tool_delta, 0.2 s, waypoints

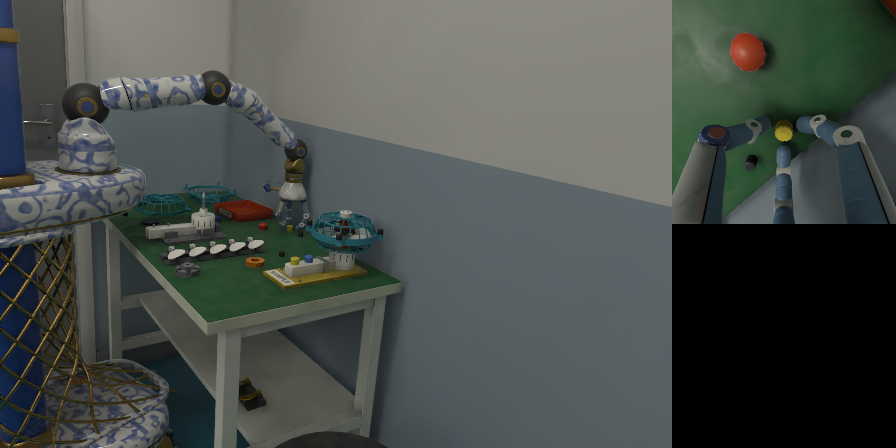R -109 490 1687, -1 100 0, 70 0 71, 35, tips 0 -26 146, 22 13 147, -23 13 146. Base. Camera 509, 2 27 96, 100 -9 0

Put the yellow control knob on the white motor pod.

R500500503500500500501t500500501i500500500m501500501
